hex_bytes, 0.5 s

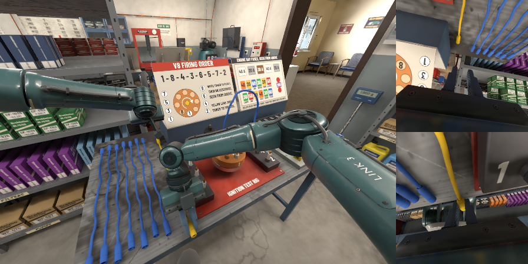R -21 434 178, 21 86 -46, 89 2 45, 14. L -205 287 499, -28 70 65, -92 1 -39, 23. Base. Camera 1342, 0 55 83, 100 0 0

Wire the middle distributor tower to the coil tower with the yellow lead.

50C7FD9B37EA7FE80AFF7B236F7B357E88017EACA0800800800
